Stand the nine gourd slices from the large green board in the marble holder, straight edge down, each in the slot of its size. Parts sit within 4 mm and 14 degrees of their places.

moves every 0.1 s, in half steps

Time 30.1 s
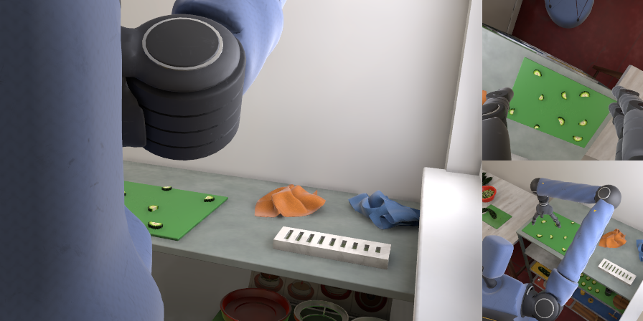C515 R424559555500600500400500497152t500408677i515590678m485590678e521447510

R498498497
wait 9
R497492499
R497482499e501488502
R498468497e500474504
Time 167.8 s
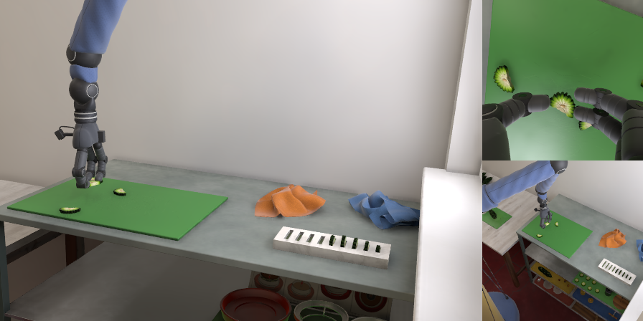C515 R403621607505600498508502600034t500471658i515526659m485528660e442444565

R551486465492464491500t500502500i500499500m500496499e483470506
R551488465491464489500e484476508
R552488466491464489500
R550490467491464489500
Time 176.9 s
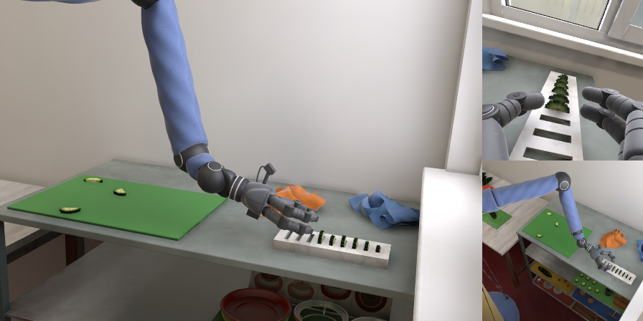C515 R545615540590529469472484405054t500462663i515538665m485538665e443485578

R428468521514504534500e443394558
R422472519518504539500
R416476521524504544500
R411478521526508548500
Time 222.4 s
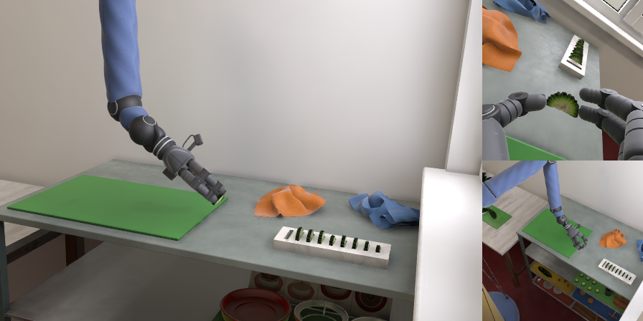C515 R494612565578553467487462408046t500465659i515533661m485535661e418456599

R555500464513512475500
R557500463511510474500e559560462
R557502463511510474500e567564452
R559504462510508475500e555564460
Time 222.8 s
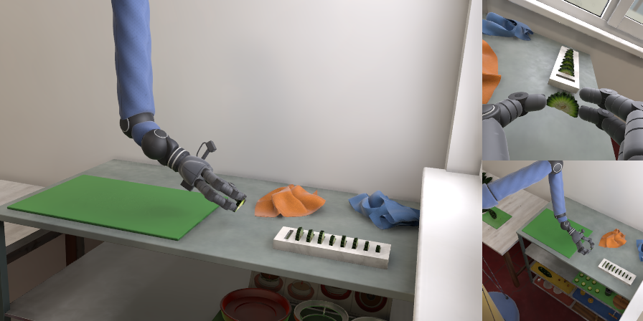C515 R507613558584542465474474407046t500465659i515533661m485535661e428466593

R562502463510508475500e545564466
R563504462508506476500
R563504464508504478500
R558506465505502482500
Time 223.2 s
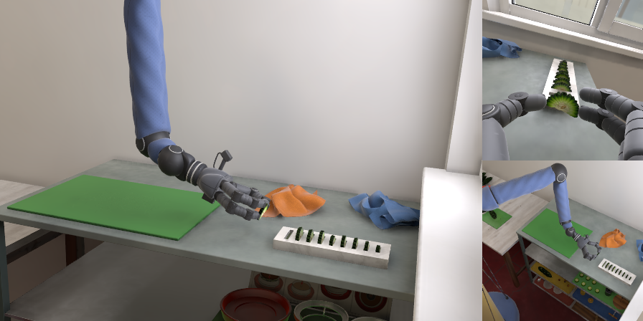C515 R521614551588530463466484407046t500465659i515533661m485535661e436477587

R555506467500500486500
R548508471498500489500
R543508475
R531508482500498496500e528532463
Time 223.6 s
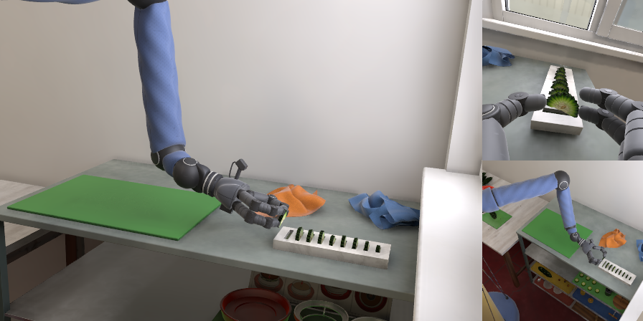C515 R531616546589524462465485408046t500465659i515533661m485535661e441485581

R522508486e527528464
R512504492e516520478
Re509510487
hold
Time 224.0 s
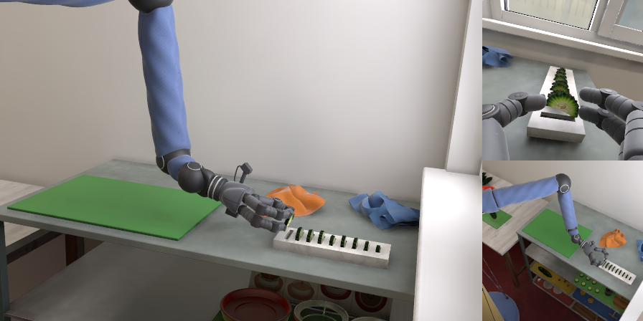C515 R533617545590523463465486407046t500465659i515533661m485535661e444488577

hold
hold
hold
R501506497
R504512495501498502500
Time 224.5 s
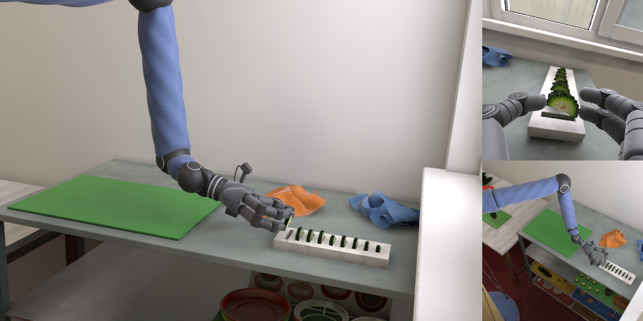C515 R533617545590523463465486407046t500465659i515533661m485535661e444488577

R506516494499496503500
R506514494
R504510495
R502504496
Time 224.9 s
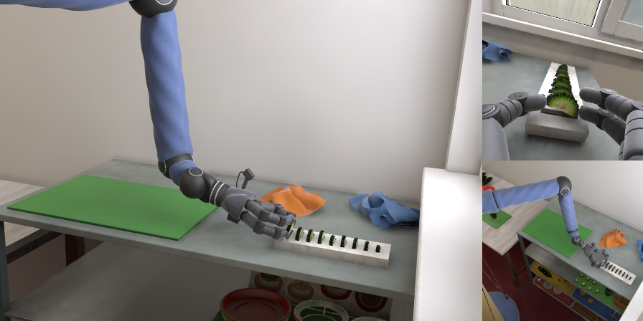C515 R535621544590524464467485407046t500465659i515533661m485535661e446491575

R502502496
R502502496
hold
R499500498
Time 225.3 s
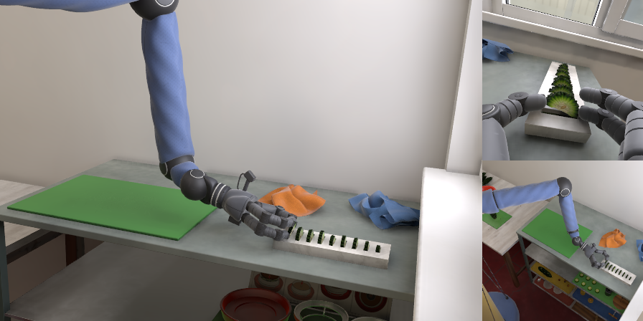C515 R536622544590524464467485407046t500465659i515533661m485535661e446491574

R498502497
R498502497
R496500498
R494500499
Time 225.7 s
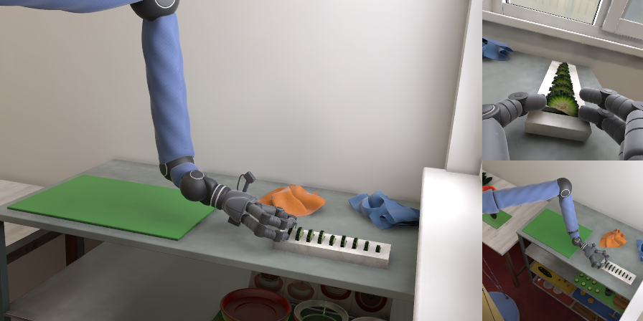C515 R535622544590524464467485407046t500465659i515533661m485535661e447492573

R494500499
R494500499
R491498501t500501500m500499500
R483496504t500499501i500501501m500501501
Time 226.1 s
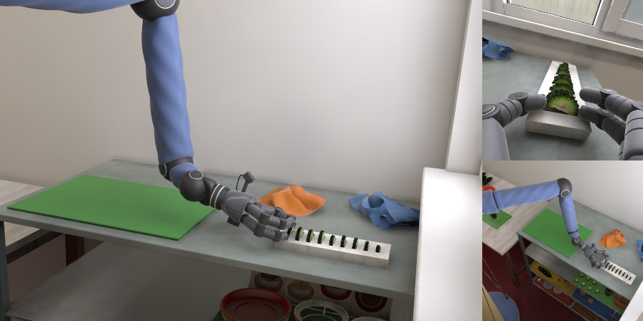C515 R535623545590524464467485407047t500465659i515533661m485535662e447492573

R475492506t500498503i500502504m500502503
R475488506t500496506i500504506m500503505
R485490503t500495508i500504507m500504507
Rt500496505i500504504
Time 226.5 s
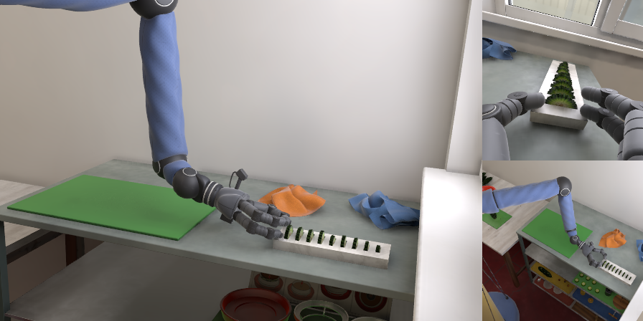C515 R531621546590525464467485407055t500461665i515538668m485539667e446491575

Rt500495503
Rt500498501i500502501
R499494498t500500499
R499488498t500501499
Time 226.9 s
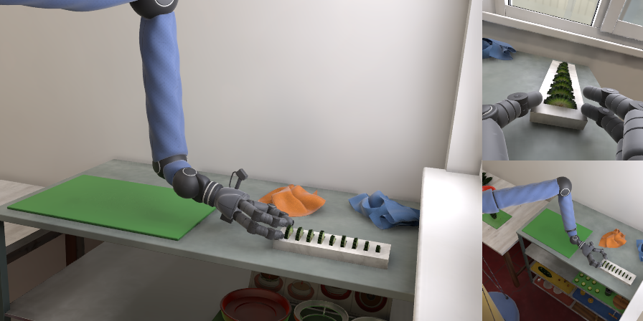C515 R531621546590524464467485407060t500458669i515540670m485541670e446491575

R497480499
R493468500
R485454503501500502500t500496506i500505506m500505506
R474442507504500509500t500493509i500504507m500504507e459426548
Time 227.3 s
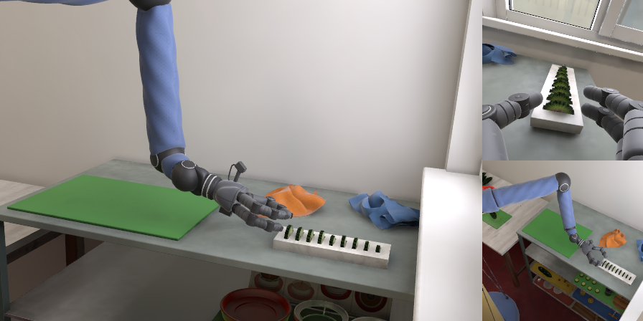C515 R529616547590525465467485407062t500457669i515542672m485542672e442485579

R467430512505500516500t500494507i500506506m500506506e446400554
R461426513509502521500t500496503i500503503m500503503e435386554
R458430513510502527500
R453432516511502531500
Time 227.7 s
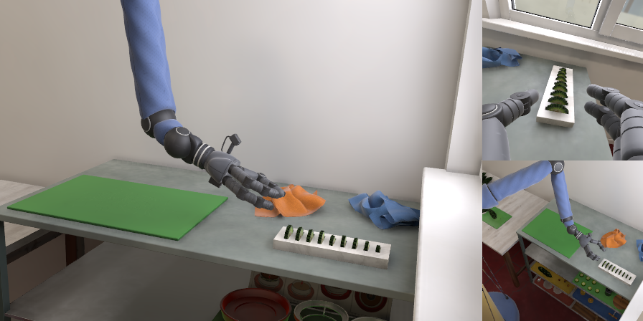C515 R522602550586539467470486406075t500450676i515548678m485548678e428460591

R450440515511502528500
R451446517509502525500
R458456513507502519500
R467470512
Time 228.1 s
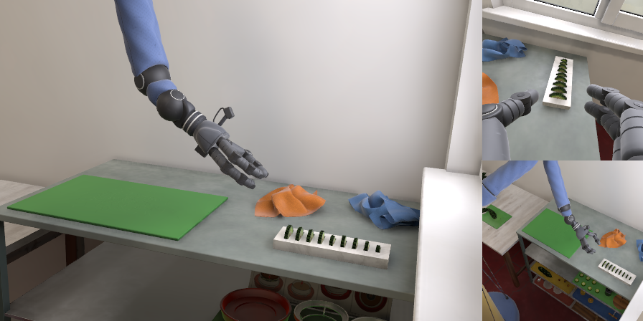C515 R512591553578554469472487405075t500450676i515548678m485548678e416438593

R481484507
R491492501499500503500
hold
hold
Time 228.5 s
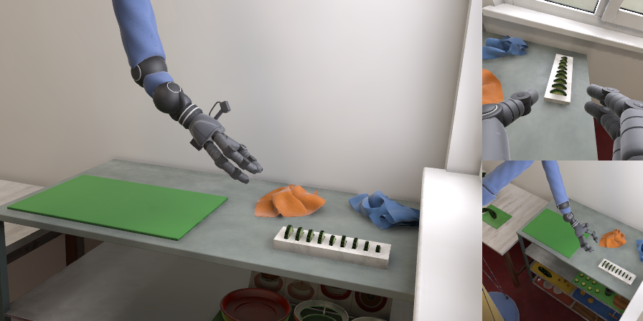C515 R509590554577556470472487405075t500450676i515548678m485548678e414435592

hold
hold
hold
hold
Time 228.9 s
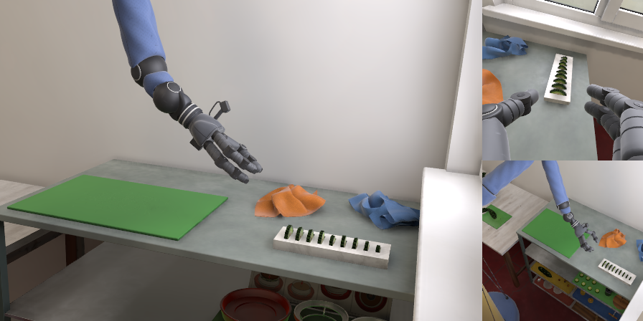C515 R509589554577556470472487405075t500450676i515548678m485548678e414435592

hold
hold
hold
hold
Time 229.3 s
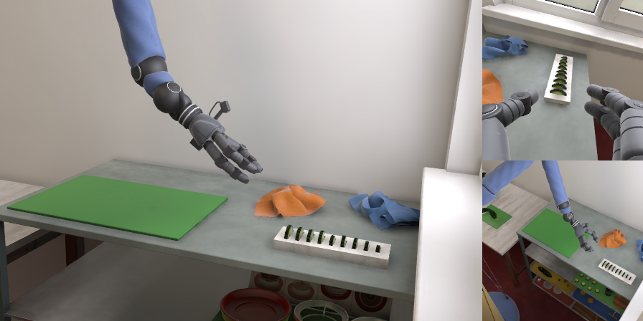C515 R509589554577556470472487405075t500450676i515548678m485548678e414435592

done
